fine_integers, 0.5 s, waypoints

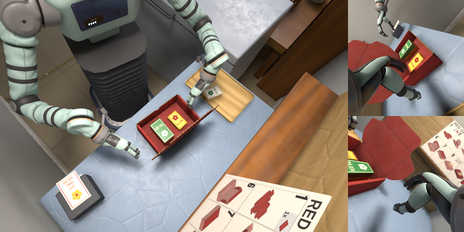R 542 -141 136, 32 19 -93, 80 48 37, 51, tips 12 7 104, 18 72 105, 3 72 105. L 477 200 104, 18 4 -98, -32 95 -2, 67, tips 13 1 105, 18 -79 105, 3 -79 105. Base. Camera 722 -143 903, -26 26 -93, 52 85 9
54155,-14117,13622,14333,25324,4845,5149,1239,749,10403,1782,7153,10537,329,7164,10521,47686,19974,10364,-4793,29139,162,6666,1275,59,10451,1791,-7881,10522,304,-7853,10515,0,0,0

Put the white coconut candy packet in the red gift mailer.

54150,-14096,13618,14333,25313,4835,5168,1241,734,10402,1777,7199,10476,326,7189,10513,46552,28637,9533,-13305,27454,47,6628,1279,67,10450,1786,-7918,10519,307,-7871,10516,8,4,1
